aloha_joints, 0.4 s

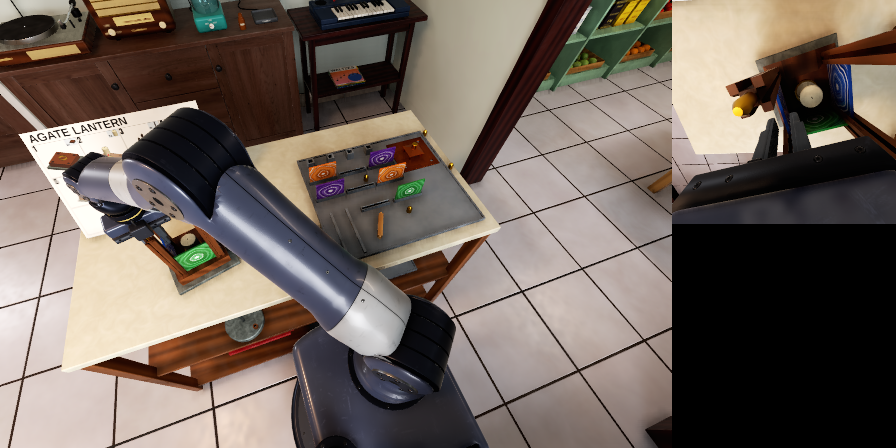R joints -45 56 57 0 66 30, 476 412 143, 0 0 -100, 25 -97 0, 19. Torso joints 535. Base. Camera 8 132 757, 52 -18 -84, -33 -94 0
[-0.780, 0.979, 0.999, 0.000, 1.156, 0.528, 0.18, 0.535, 0.000, 0.000, 0.000]

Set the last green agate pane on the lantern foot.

[-0.769, 0.857, 0.944, 0.000, 1.332, 0.508, 0.20, 0.535, 0.000, 0.000, 0.000]
